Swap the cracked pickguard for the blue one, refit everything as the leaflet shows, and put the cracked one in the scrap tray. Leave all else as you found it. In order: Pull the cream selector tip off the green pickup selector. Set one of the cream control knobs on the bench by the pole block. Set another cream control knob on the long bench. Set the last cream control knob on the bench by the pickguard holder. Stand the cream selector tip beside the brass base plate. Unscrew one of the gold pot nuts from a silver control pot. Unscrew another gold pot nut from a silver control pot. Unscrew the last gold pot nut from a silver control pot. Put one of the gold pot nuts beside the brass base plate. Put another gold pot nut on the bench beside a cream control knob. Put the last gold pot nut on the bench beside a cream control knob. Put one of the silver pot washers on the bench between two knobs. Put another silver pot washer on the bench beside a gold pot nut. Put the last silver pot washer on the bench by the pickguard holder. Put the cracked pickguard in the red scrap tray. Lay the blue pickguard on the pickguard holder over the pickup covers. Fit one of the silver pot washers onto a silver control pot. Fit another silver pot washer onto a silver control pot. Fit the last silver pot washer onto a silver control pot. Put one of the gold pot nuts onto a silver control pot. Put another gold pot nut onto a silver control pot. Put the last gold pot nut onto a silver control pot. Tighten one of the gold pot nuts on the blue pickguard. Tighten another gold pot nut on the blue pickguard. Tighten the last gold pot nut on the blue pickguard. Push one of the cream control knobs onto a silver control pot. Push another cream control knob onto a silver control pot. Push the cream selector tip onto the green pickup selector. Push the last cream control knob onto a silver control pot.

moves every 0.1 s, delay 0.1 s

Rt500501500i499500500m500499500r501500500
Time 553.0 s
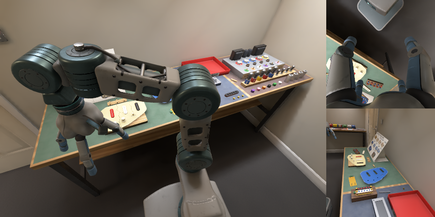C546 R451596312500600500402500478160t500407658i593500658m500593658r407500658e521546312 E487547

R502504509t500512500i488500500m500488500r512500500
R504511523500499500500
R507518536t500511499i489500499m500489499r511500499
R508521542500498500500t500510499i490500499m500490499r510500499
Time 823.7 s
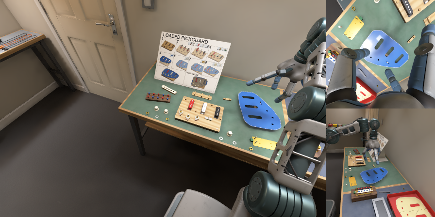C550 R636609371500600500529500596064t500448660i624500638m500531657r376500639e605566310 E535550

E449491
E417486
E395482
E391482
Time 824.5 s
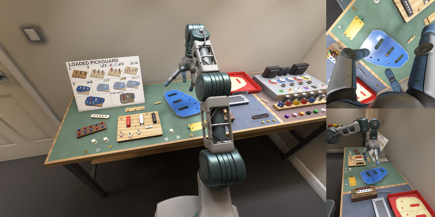C544 R530611420500600500467500594064t500448660i624500638m500531657r376500639e541568353 E499544

hold
hold
hold
hold
R500508501500486500500t500504498m500505499
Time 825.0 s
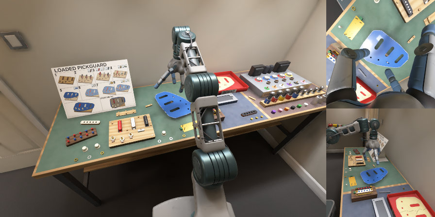C544 R525611421500600500465500594064t500448660i624500638m500531657r376500639e538568353 E497544

R500516501500472500500t500512486m500505478
R500518501500467500500t500517472m500503473
R499516501500467500500t500511477
R499514502500467500500t500504488m500502489
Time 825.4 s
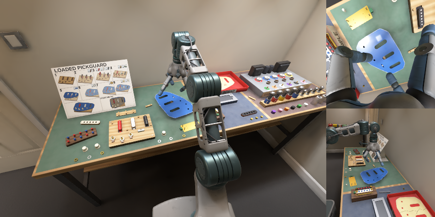C544 R525618422500600500427500568050t500464636i624500638m500533634r376500639e540568353 E497544

R500514502500467500500t500501500m500500499
R500513501500467500500t500506496i496500503m500492495r502500502
R500512501500467500500t500502498i499500501m500497498r501500500
R499512501500467500500t500505496i495500504m500493495r503500502
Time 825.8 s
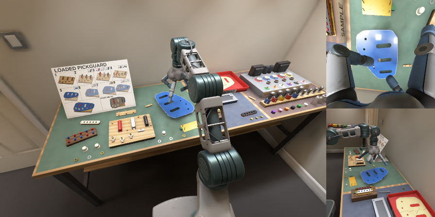C544 R525624422500600500403500524043t500468632i622500640m500530629r377500639e542569353 E497544

R499512501500467501500t500497498i502500498m500505501r499500499
R500512501500467501500m500505501
R500512500500467500500t500497499
R500512501501467500500
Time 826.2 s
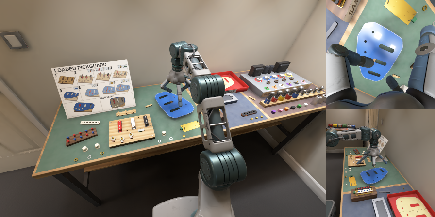C544 R525629423500600500404500473049t500466630i623500639m500533630r376500639e545573355 E497544

R501512501500468501500
R499512500500468501500
R499512500500467500500
R501512501500467500500
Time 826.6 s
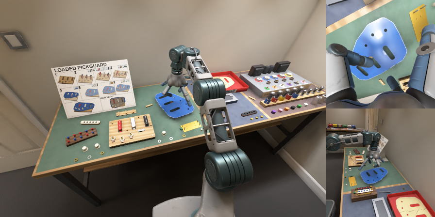C544 R525634423500600500429500430050t500466630i624500638m500534630r376500638e548578358 E497544

R499512501500467500500
R499512501500468500500
R501513501500468500500
R500513502500467500500
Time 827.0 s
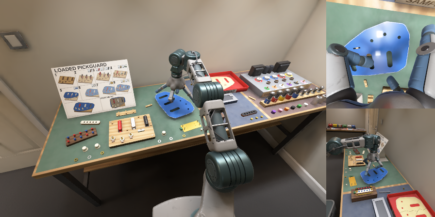C544 R524639423500600500471500404050t500466630i624500638m500534630r376500638e549583362 E497544

R499513501500467500500
R499514501500468500500
R500516501500468500500
R499517502499467500500
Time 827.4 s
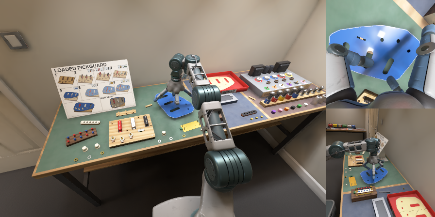C544 R524646424500600500521500402050t500466630i624500638m500534630r376500638e548590365 E497544

R499517502499469500500
R499511501500481501500
hold
hold
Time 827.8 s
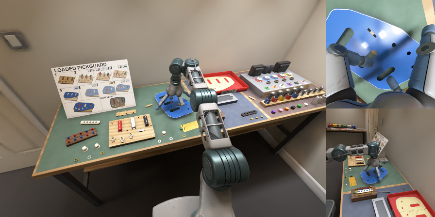C544 R524650425500600500549500413050t500466630i624500638m500534630r376500638e548594367 E497544

R500500500
hold
hold
hold
R499507500
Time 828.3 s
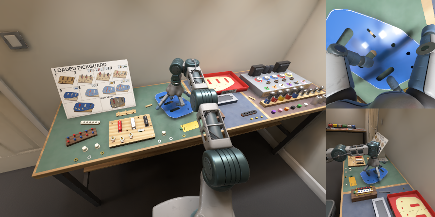C544 R524650425500600500549500413050t500466630i624500638m500534630r376500638e548594367 E497544

R499514500500501499500
R500517501
R500516500
R501513500
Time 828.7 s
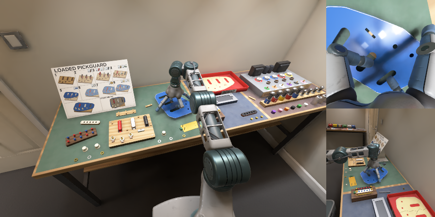C544 R524656425501600500548500412050t500466630i624500638m500534630r376500638e548601368 E497544

R500509500
R499504500
hold
hold
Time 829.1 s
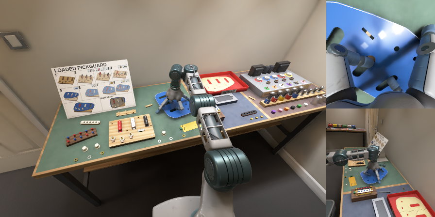C544 R524659425501600500548500412050t500466630i624500638m500535630r376500638e548603368 E497544

Rt500503499i499500501m500495498r501500501
Rt500506497i496500504m500491495r506500505
Rt500508495i493500506m500487492r507500506
Rm500489494
Ri493500505m500493496r507500505
Rt500502498i493500505m500496498r507500505
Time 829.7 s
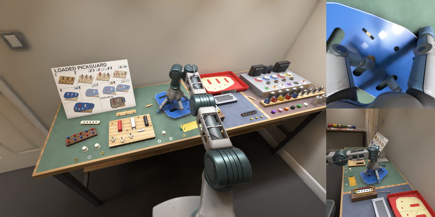C544 R524658425500600500548500412042t500470628i620500642m500530627r381500642e549603368 E497544

Rt500503498i493500505m500494497r507500505
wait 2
Rt500504497m500493496r507500505
hold
Rt500505497i493500505m500491495
hold
Rt500506496m500490494r507500505
hold
R500503500t500506495m500489493
hold
R500502500
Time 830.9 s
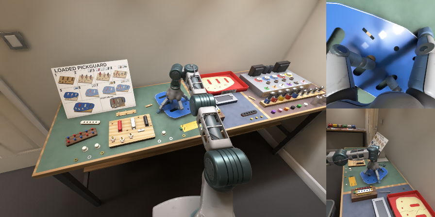C544 R524658425500600500548500412041t500470628i619500642m500530628r383500644e549602368 E497544

hold
hold
R500501500
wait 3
R500498500
R500493500
R500487500r507500505
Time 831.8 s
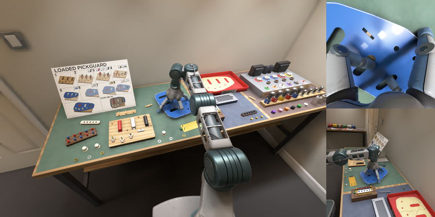C544 R524657425500600500548500412041t500470628i618500643m500530628r388500647e548600368 E497544

R498483499500501499500i493500505r507500505
R490480493501507500500r507500504
R479481486501513500500m500490493r507500504e495483488
R472488481500518500500r507500504
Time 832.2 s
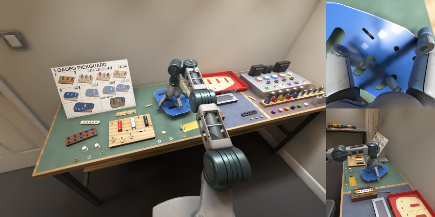C544 R519649422500600500539500408041t500470628i618500643m500530628r395500652e547594365 E497544

R468496478500521500500r507500504
R466500478500524500500
R467499477500526500500
R467499477500527500500
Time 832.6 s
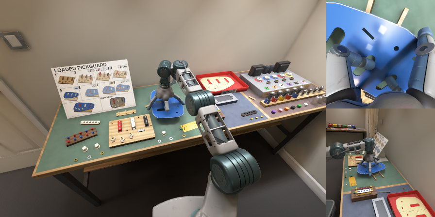C544 R505648412501600501504501400041t500470628i618500643m500530628r398500654e541593359 E497544

R467500478500527501500t500506496r503500501
R467500478500528501500
R467499477499529500500
R466499477499529500500r504500502
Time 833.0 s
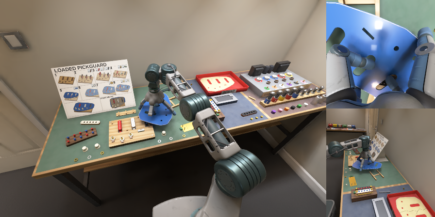C544 R490648403501600500461500408041t500470628i618500643m500530628r399500654e535592354 E497544

R466499477500529500500
R467499477500528500500
R467499478500527501500
R466500478500526501500
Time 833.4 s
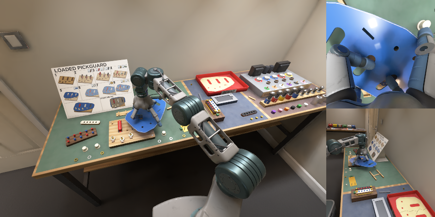C544 R476648393500600500426500433041t500470628i618500643m500530628r399500654e527592347 E497544

R467499477500525500500
R467499477501523500500
R467499478501521500500
R471500480500517500500
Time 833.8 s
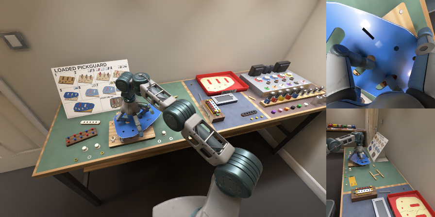C544 R461648383500600500407500464041t500470628i618500643m500530628r399500654e518592342 E497544

R475499483500513500500
R486499490500507500500
hold
hold
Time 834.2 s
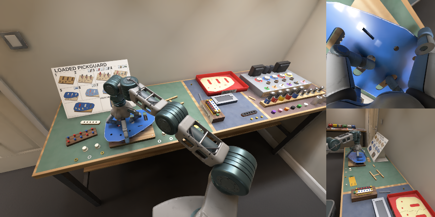C544 R454648378501600500403501475041t500470628i618500643m500530628r399500654e513592340 E497544

hold
R500500500500500500500
hold
hold
R500499500
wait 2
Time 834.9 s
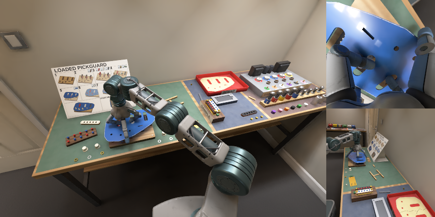C544 R454648378500600500403500475041t500470628i618500643m500530628r399500654e513592340 E497544

hold
R500502499
R501504499
R501505499500501501500
R501505499
R500505499499500500500
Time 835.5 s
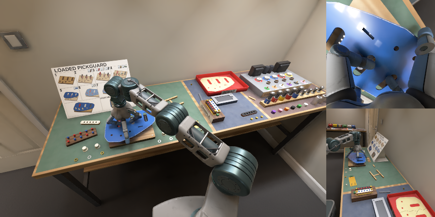C544 R454650378500600500403500476041t500470628i618500643m500530628r399500654e514594339 E497544

R500505500
R500504500
R501505500
R500505500
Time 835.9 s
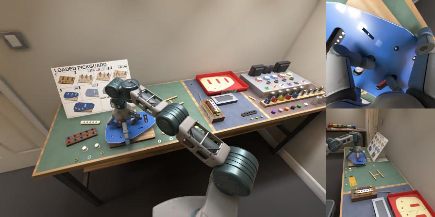C544 R454652378500600499403500476041t500470628i618500643m500530628r399500654e514594340 E497544

R500505500
R500505500
R500504500
R500502500
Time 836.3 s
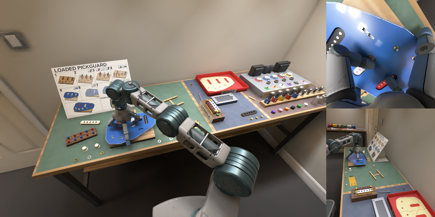C544 R454654378500600499403500476041t500470628i618500643m500530628r399500654e514597340 E497544

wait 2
Rt500505496i495500504m500491494r501500501
Rt500501499i499500501m500496497r495500497
Rt500497502i504500497m500502501r487500492
Rt500495503i505500496m500504502r486500491
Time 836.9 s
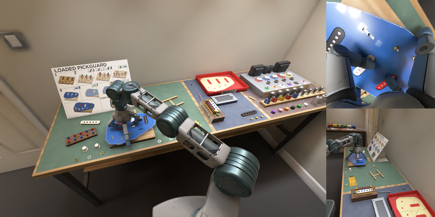C544 R454654378500600499403500476041t500470628i619500642m500530628r396500653e514597340 E497544

Rt500495503i505500496m500505502r486500490
Rt500494504m500505503r488500490
Rm500505503r491500492
Rt500494504m500505503r494500495
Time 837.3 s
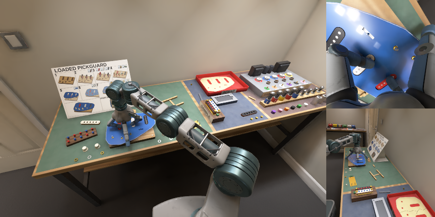C544 R454654378500600500403500476046t500468629i624500638m500533629r380500641e514597340 E497544

Rm500505503r498500498
R501503500r499500499
Rt500495503m500504503
R502502501
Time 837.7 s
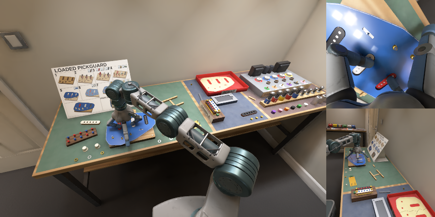C544 R454654378500600500403500476050t500466630i625500638m500535630r376500638e514597340 E497544

R502499501t500495504
R501494500
R500489500m500500501
R500485500t500501499m500498499
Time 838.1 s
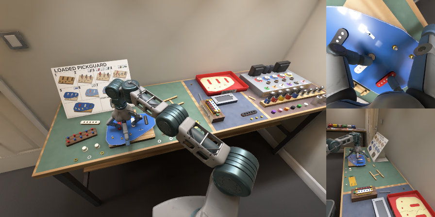C544 R454651378500600499403500476057t500462634i625500638m500538632r376500638e514593340 E497544

R500487500t500503497m500497498
R500492500t500504497
hold
hold
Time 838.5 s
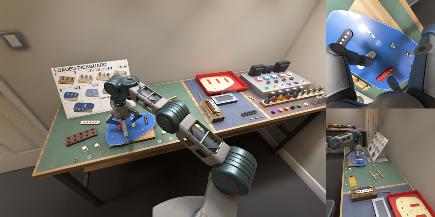C544 R455647378500600499403500476051t500465631i625500638m500535630r376500638e514590340 E497544

hold
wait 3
R489500489501503500500t500512497m500488497
R478501476502506500500
R469502466504509499500
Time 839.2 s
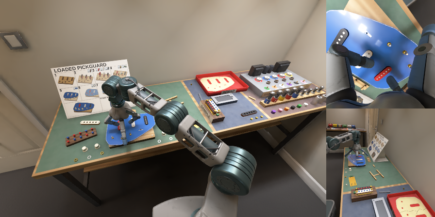C544 R450647373500600501402500480034t500474629i625500638m500528629r376500638e511592337 E497544

R467503464504512499500t500506499m500494499e472533486
R465503462504514499500t500501499m500499499e468523488
R464502461505515499500t500504496i498500502m500493495r501500501e467517487
R464503461506515500500t500501500i499500500m500497500r500500501e464513487
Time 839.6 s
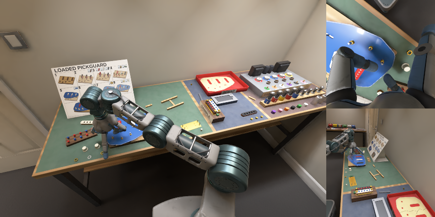C544 R435649357502600508400502500024t500479626i624500638m500522626r376500638e497605331 E497544

R464504462505515500500t500504498i498500502m500494496r501500501e465508485
R464503462504514500500t500507495i495500504m500490492r504500504e463502484
R467504464504513500500t500499501i501500499m500501502r499500500e464500484
R476511473504510501500t500497503e472503489
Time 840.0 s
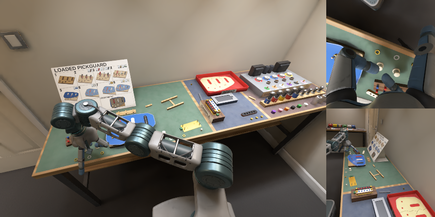C544 R419650341505599514402501521010t500484623i621500641m500514621r378500640e482607324 E497544

R486518484503507501500e484510494
R495513494e493508498
hold
hold
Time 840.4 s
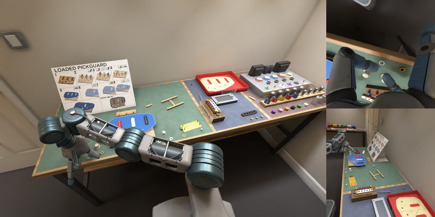C544 R416655337505598517404500527021t500480627i624500638m500520627r376500638e477609323 E497544

hold
hold
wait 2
R499505499
R499511499
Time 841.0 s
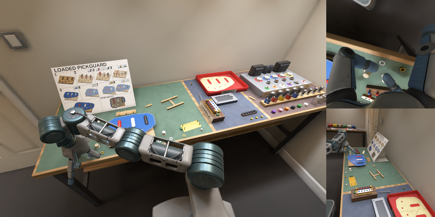C544 R416655337505598517404500527021t500480627i624500638m500520627r376500638e477610323 E497544

R499514499
R500512500
R500509499e497502503
R500506500e496500503
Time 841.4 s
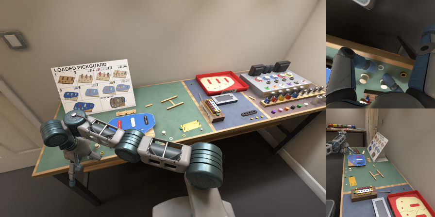C544 R415660336505598517404500527021t500480627i624500638m500520627r376500638e476612323 E497544

R500503500
hold
hold
Rt500505500m500495500
hold
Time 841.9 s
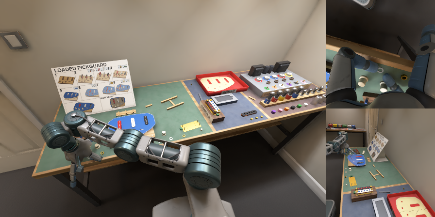C544 R415662336505598517404500527020t500480627i624500638m500520627r376500638e475612324 E497544

hold
Rt500505500m500495500
Rm500495501
Rt500505501
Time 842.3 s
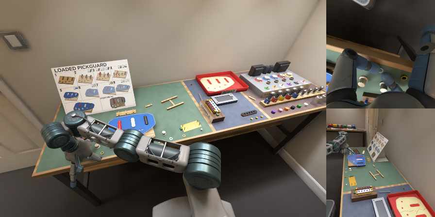C544 R415662336505598517404500527008t500487627i624500638m500514627r376500638e475612324 E497544

Rt500500499m500499499
Rt500502497i497500502m500497496r502500502
Rt500503496i494500505m500495494r505500505
Ri493500506m500494495r507500506
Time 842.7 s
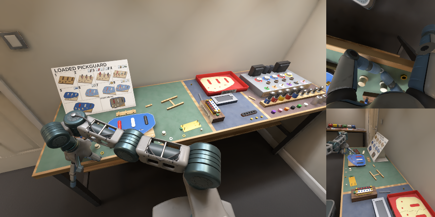C544 R415662336505598517404500527007t500487627i623500639m500513627r376500639e475612324 E497544

Rt500504497i493500505r507500506
Ri493500505r507500506
Ri493500505r507500505
Ri493500504r507500505
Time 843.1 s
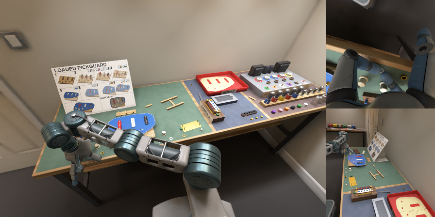C544 R415662336505598517404500527007t500487627i614500645m500513627r385500646e475612324 E497544

Ri494500504
Ri506500496r498500498
Ri506500496r498500498
hold
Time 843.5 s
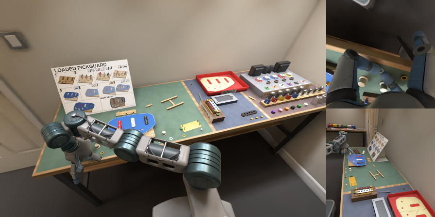C544 R415662336505598517404500527007t500487627i612500647m500513627r388500648e475612324 E497544

Ri506500496r496500497
Ri506500496r494500496
Ri505500496
Ri503500497r496500497
